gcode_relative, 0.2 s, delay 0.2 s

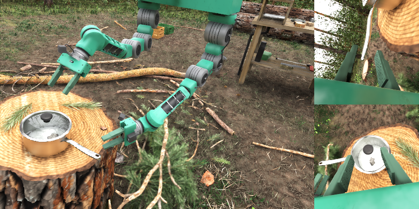R 779 -73 859, 77 0 -64, 17 -97 20, 60. L 753 122 677, 95 -30 -5, -7 -7 -100, 38. Camera 1130 590 1252, -71 -44 -55, -57 82 7

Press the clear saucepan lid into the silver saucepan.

M2
